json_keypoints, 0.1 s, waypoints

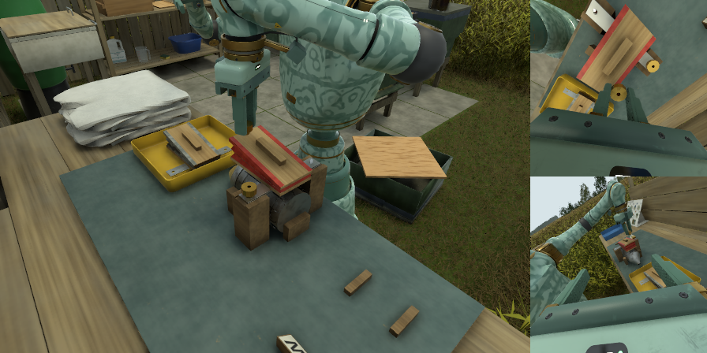R 402 -58 1236, 5 98 -21, 99 -7 -14, 110. L 483 398 1113, 2 0 -100, 77 64 1, 26. Base. Camera 683 891 1397, -35 -71 -61, -90 44 0
{"right": {"points": [396.3, -175.0, 1261.3, 337.5, -52.9, 1244.8, 465.9, -62.6, 1227.2]}, "left": {"points": [480.5, 398.6, 1233.0, 500.6, 413.3, 1113.3, 465.0, 383.6, 1112.6]}, "base": [0.0, 0.0, 0.000]}

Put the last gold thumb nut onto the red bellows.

{"right": {"points": [396.0, -175.0, 1261.7, 337.4, -52.9, 1245.1, 465.8, -62.7, 1227.7]}, "left": {"points": [431.7, 416.8, 1233.1, 442.4, 431.7, 1113.1, 423.1, 400.9, 1113.1]}, "base": [-0.5, -0.3, 0.000]}
